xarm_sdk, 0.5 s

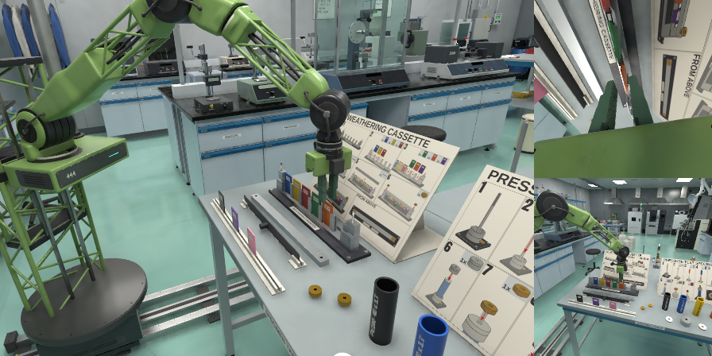R 1031 -44 98, 0 -2 -100, 72 69 -1, 21. Base. Camera 1138 -853 519, -29 87 -40, 95 30 -4
arm.set_servo_cartesian([1030.6, -44.2, 97.6, -179.3, 0.6, 133.8])
arm.set_gripper_position(172)
base.move(0.0, 0.0, 0.0)

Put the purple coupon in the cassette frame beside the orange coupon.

arm.set_servo_cartesian([984.8, -62.8, 106.7, -163.6, 4.2, 163.4])
